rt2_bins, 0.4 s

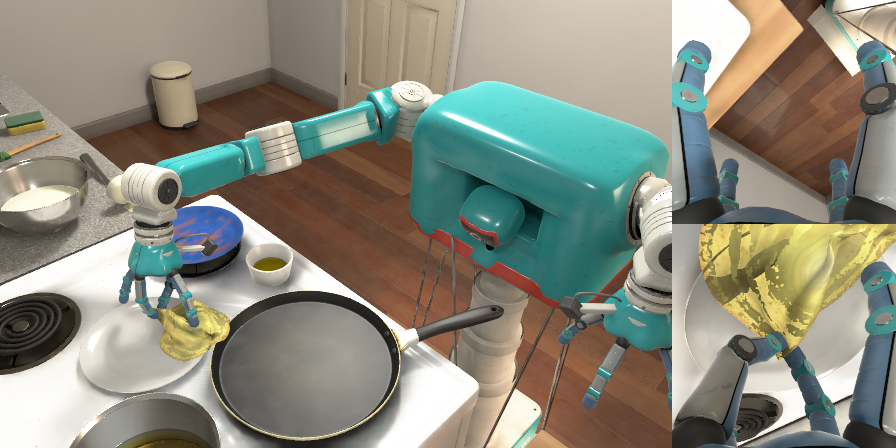R 680 -267 55, 23 17 -96, 91 32 27, 0, tips 0 -6 123, 75 0 122, 0 8 124, -75 0 122. L 329 332 149, 0 0 -100, 0 -100 0, 126, tips 0 73 123, 73 0 123, 0 -73 123, -73 0 123. Camera 936 430 731, -56 -58 -59, -73 69 1

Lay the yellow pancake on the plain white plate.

0 137 123 124 125 119 116 255 128 128 128 128 128 128 128 128 128 128 128 128 128 128 128 128 128 128 0 128 128 128 128 128 128 128 128 128 128 128 128
